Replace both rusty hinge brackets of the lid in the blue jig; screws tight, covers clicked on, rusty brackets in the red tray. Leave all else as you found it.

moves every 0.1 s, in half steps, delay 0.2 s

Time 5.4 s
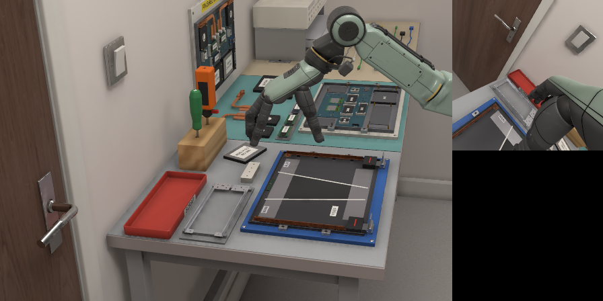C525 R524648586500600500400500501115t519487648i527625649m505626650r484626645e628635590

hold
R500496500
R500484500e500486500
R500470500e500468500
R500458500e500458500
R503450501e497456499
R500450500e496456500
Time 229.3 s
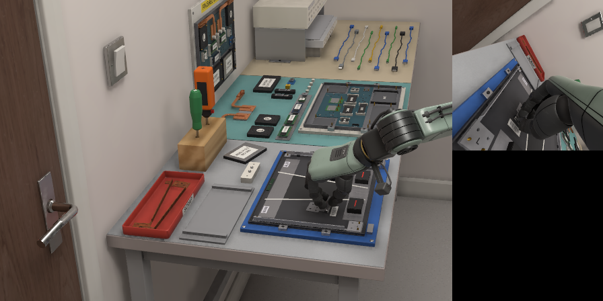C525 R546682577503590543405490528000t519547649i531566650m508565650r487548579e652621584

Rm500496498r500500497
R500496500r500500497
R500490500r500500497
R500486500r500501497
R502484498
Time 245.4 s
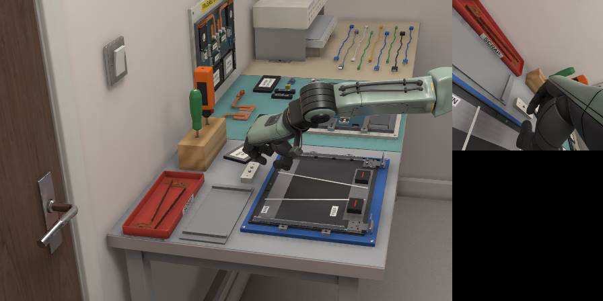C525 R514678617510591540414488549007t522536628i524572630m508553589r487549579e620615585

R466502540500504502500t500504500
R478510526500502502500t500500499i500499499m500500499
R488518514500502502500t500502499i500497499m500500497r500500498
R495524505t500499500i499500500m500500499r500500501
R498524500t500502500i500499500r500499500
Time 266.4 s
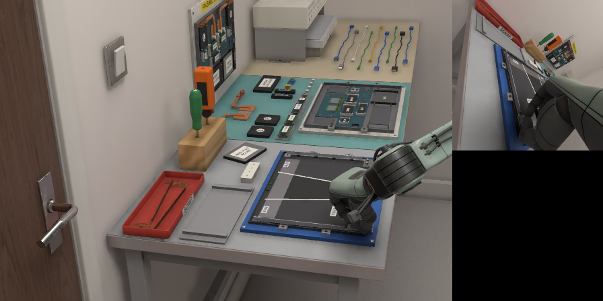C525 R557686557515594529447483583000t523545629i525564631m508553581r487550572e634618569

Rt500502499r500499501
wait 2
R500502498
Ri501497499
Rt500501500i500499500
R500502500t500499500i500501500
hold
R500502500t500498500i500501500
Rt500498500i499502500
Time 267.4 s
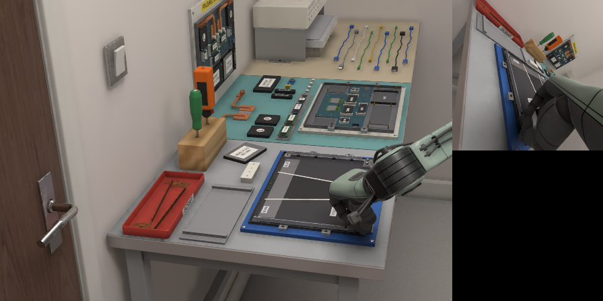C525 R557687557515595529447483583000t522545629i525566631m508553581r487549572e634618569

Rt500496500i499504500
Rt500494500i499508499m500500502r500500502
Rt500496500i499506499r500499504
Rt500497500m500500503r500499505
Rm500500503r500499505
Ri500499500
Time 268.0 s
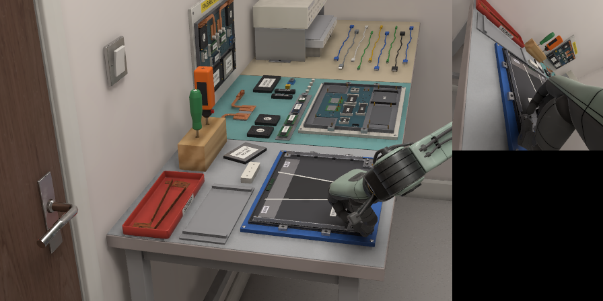C525 R557687557515595529447483583005t522539629i524573631m508553583r487548576e634618569

Ri500499500m500500503r500500502
Rm500500503
hold
Rm500500502
R500490500t500501500m500500502
R500478500
R500464500
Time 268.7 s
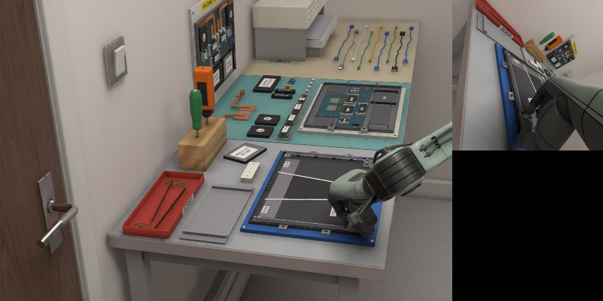C525 R557687557515595529447483583005t522538629i524573631m508553588r487548580e634618569

R500458502t500501500
R500464500
R500476500
R500488500
hold
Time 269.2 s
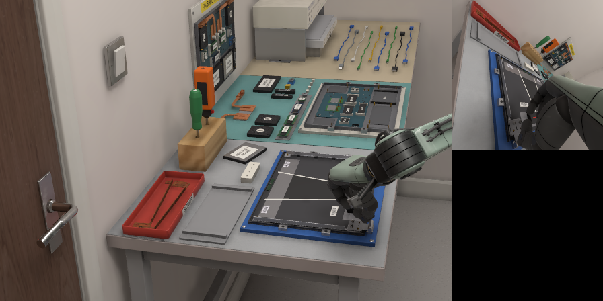C525 R557678557515595529447483583004t522540629i524573631m508553590r487548580e635618570

hold
hold
Rt500496505i499505507m499500505
Rt500482516i500521518m498505525
Rt501466520i502539519m497531550
Rt499457514i503543510m500559553
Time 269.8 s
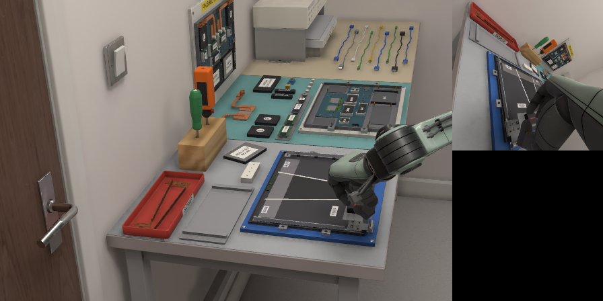C525 R557677557515595529447483583013t522534635i523580640m507552598r487548580e635618570

Rt498466504i505526501m502561533
Rt497481499i506514498m502544510
Rt498492498m501522500
hold
R500498500t499502501i501496501m500497500
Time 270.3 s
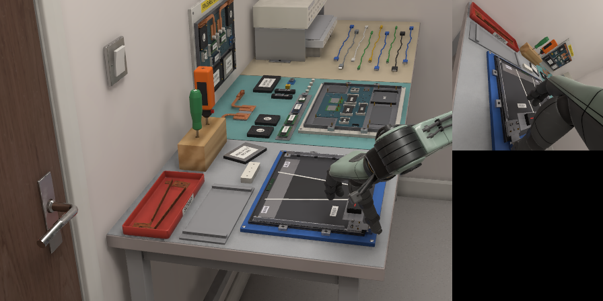C525 R557677557515595529447483583115t520488648i530625649m508622650r487548580e635618570

R500488500t499506501i500492501m500491500
R500478502t500510501i500489501m500488500
R499464504t500511501i500489500m500489500
R494454511498500500500t500508500i500490500m500489500
R485452531494496503500t500506500i500491500m500495500
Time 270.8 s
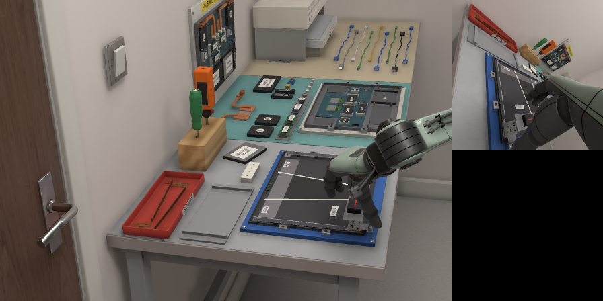C525 R557672558515595529447483583098t519496649i531613650m508613650r487548580e636618570

R476456550491492506500i500497500m500495500
R469454570489488506500t500502498i500497500
R464452583487486506500
R461450587485486508500t500504500
R457450588485486508500t500502500i500500499m500499500
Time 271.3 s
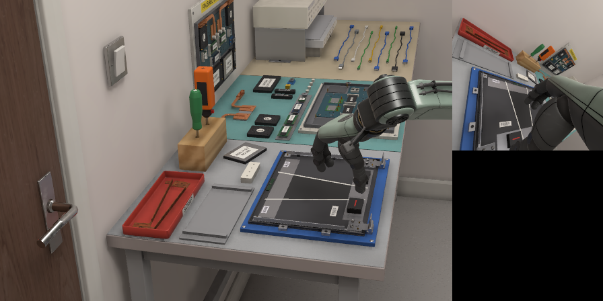C525 R549659572509597520441489580082t520504649i531605650m508605650r487548580e641620578

R458450590487486508500t500506501i500498500m500497500r500500498
R458450590487486510500t500502500i500501500m501500500r500500501
R459450587487486510500m500501500r500500501
R459448587485486508500i500501500r500500501
R458448590485486508500
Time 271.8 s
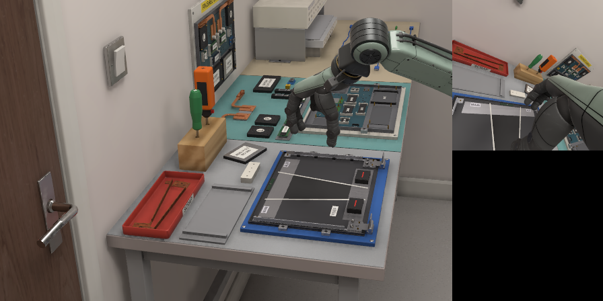C525 R538645596500600507431495572077t520508649i531605650m508604650r487548580e641620583

R456450590487486510500
R457450588487486510500
R459450587485486508500
R459450589485486508500
R458450590485486508500
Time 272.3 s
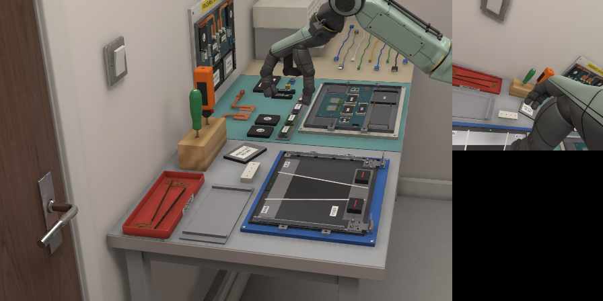C525 R526631619493599491422500562078t520508649i531605650m508605650r487548580e629617592

R458450590487486508500
R459450589487488508500
R459450589485488508500
R459450587485486508500
R457448588485486508500
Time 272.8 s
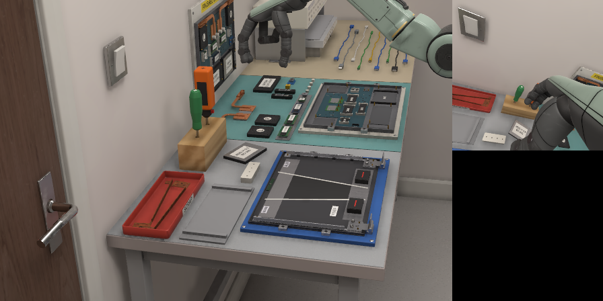C525 R514618644488596476414502551078t520508649i531605650m508605650r487548580e612608610

R457452588485486508500
R454458580487488508500
R451466573487488508500
R448478557489490508500
R447490539491492507500
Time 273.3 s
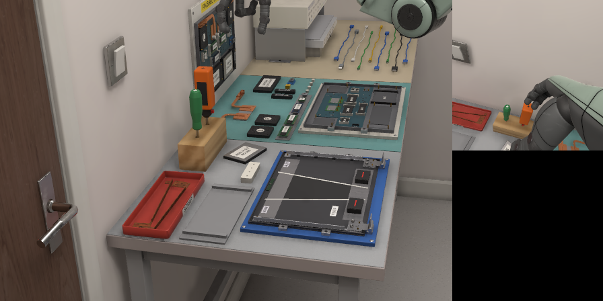C525 R501605666487591461407503538078t520508649i531605650m508605650r487548580e599591631

R448500529493494505500
R449502524493494505500
R452504520493494505500
R456508515495496505500
R461508512496496503500
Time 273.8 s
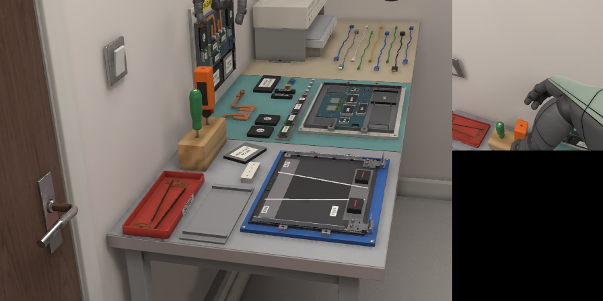C525 R488604674486586452405501530078t520508649i531605650m508605650r487548580e590573642

R469508507498496502500
R476506504498498502500
R488504500
hold
hold
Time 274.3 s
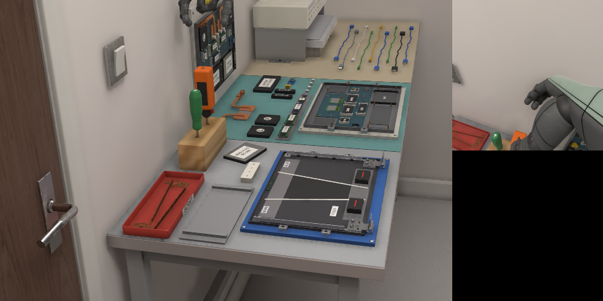C525 R481605677486584448404500527078t520508649i531605650m508605650r487548580e584560646

hold
hold
hold
R500504498
R500512500e500514500
R500522500e500526500
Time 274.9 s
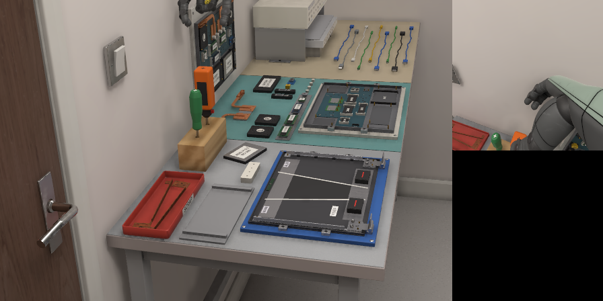C525 R481605677486585449404500527078t520508649i531605650m508605650r487548580e585561646

R500532500e500534500
R500538500e500540500
R500548500e500544500
R500556500e500546500
R500552500e500546500
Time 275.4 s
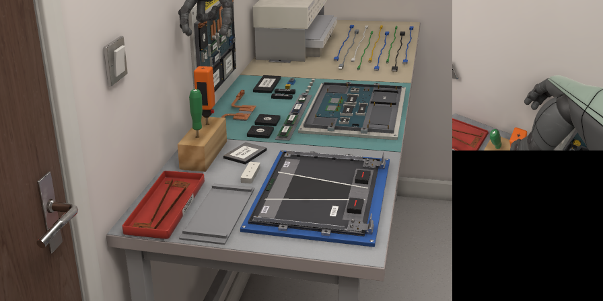C525 R481614677486585449404500527078t520508649i531605650m508605650r487548580e584570646

R500546498e500546498
R500544498e500544498
R500542500e500542500
R500540500e500544500
R500544500e500546500
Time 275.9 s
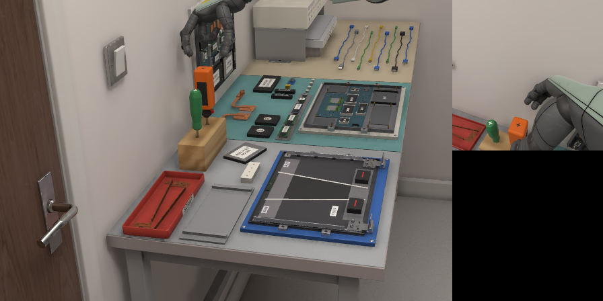C525 R480628677486585449404500527078t520508649i531605650m508605650r487548580e584582646

R502546500e500546500
R500544500e500544500
R500542500e500544500
R500544498e500546500
R500544500e500546500
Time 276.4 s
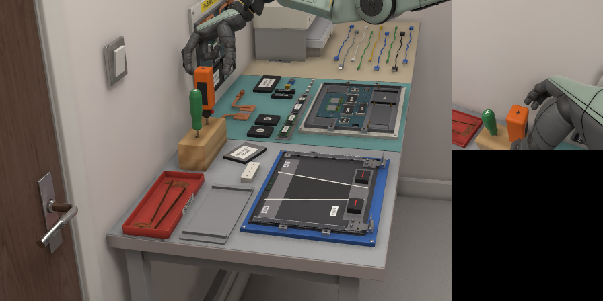C525 R480640677486585449404500527078t520508649i531605650m508605650r487548580e584594646

R500542500e500546500
R500544500e500546500
R500544500e500546500
R500540500e500546500
R500534500e500546500
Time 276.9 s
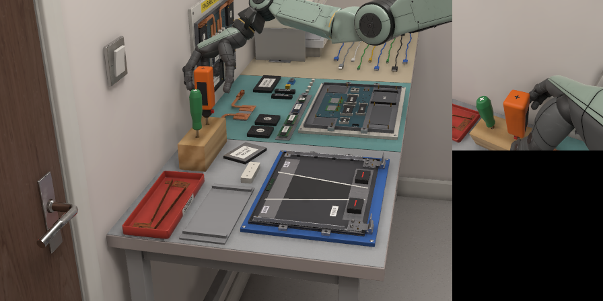C525 R481652677486585449404500527078t520508649i531605650m508605650r487548580e584607646

R500526500e500536500
R500514500
hold
R502500498
hold
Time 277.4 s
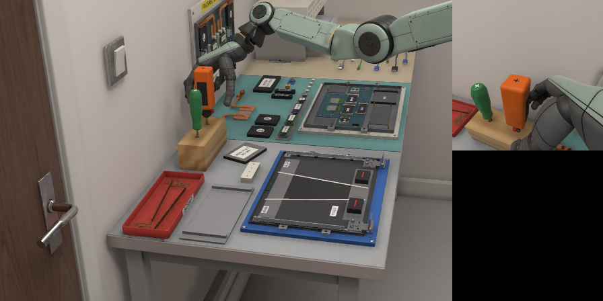C525 R480659677486585449404500527078t520508649i531605650m508605650r487548580e584614646

hold
hold
R495506497
R493514495
R493520491
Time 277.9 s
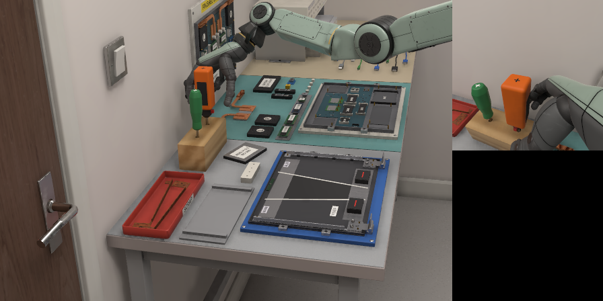C525 R480659677486585449404500527078t520508649i531605650m508605650r487548580e584614646

R494524491
R499522494
R506516497
R512510498
R516504497
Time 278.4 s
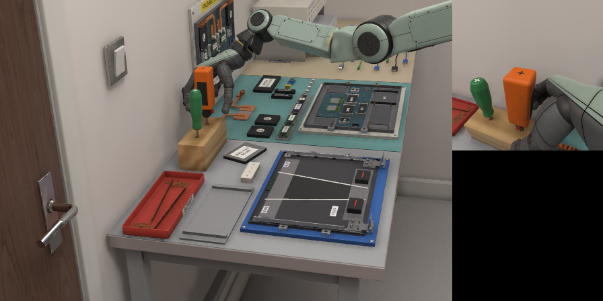C525 R479664675486585449404500527078t520508649i531605650m508605650r487548580e584615645

R517500495
R515498494
R515500494
R514500496i500497500
R510500496i500495500
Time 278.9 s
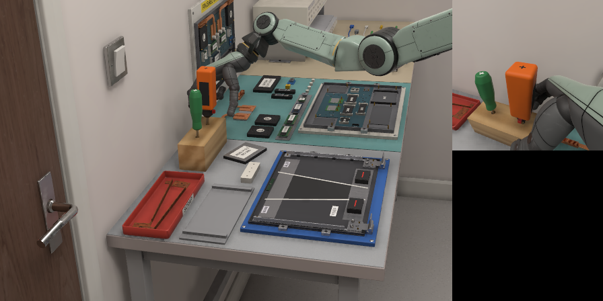C525 R483665674485585449404500528080t520508649i531608650m508605650r487548580e588623643

Ri500498500
hold
hold
R502500500i500498500
Ri500497500
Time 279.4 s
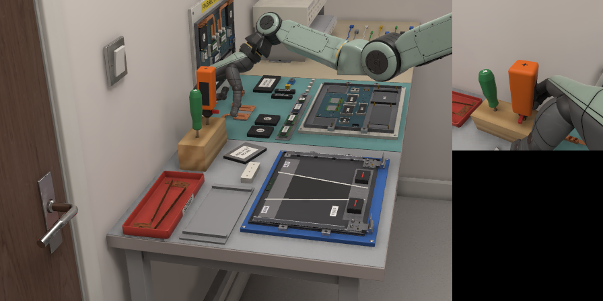C525 R485665673486585449404500527078t520508649i531606650m508605650r487548580e588624643

R500498500
R496492501
R492482501
R486464502
R482454503504500499500t500501500i500497500m500498500
R484460499514500496500t500505500i500495500m500495500
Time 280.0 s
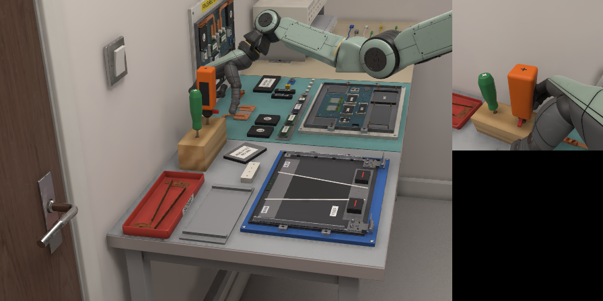C525 R483661674485585449404500527077t520508649i531603650m508605650r487548580e587621643

R487470494523500494500t500508500i500495500m500491500
R492478489529498491500t500510500i500495500m500495500
R494482489533498491500t500504500i500495500m500495500
R494482489535498490500t500503500m500496500
R494484489535498490500i500499500m500498500
